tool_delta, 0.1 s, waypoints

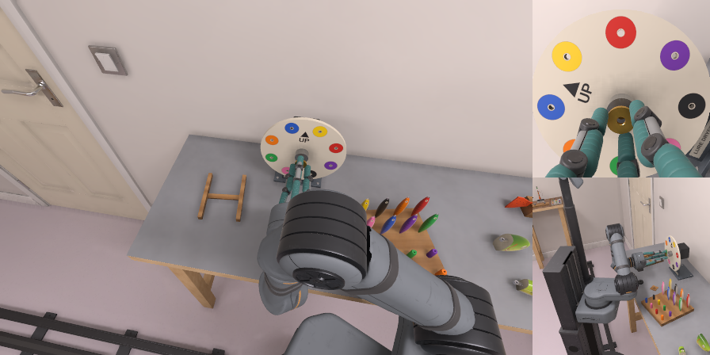R 86 504 420, 19 0 98, 89 43 -17, 27. Base. Camera 669, 0 79 61, 100 0 0

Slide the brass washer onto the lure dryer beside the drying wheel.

R500500506500500500473 B500500500
